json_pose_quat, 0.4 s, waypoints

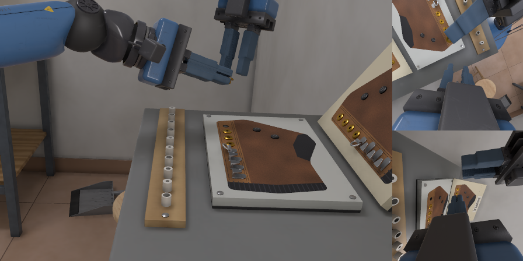R 566 -52 77, 94 -5 -33, 33 34 88, 2. L 610 17 73, -24 -27 -93, -67 74 -4, 23. Base. Camera 350 -703 266, 25 89 -38, 97 -24 5
{"right": {"position": [0.566, -0.052, 0.077], "rotation": [0.485, 0.483, 0.658, 0.314], "gripper": 0.002}, "left": {"position": [0.610, 0.017, 0.073], "rotation": [0.165, 0.351, -0.918, 0.084], "gripper": 0.023}, "base": [0.000, 0.000, 0.000]}

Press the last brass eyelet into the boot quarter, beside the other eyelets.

{"right": {"position": [0.566, -0.051, 0.077], "gripper": 0.000}, "left": {"position": [0.606, -0.026, 0.090], "rotation": [0.172, 0.082, -0.970, 0.149]}}
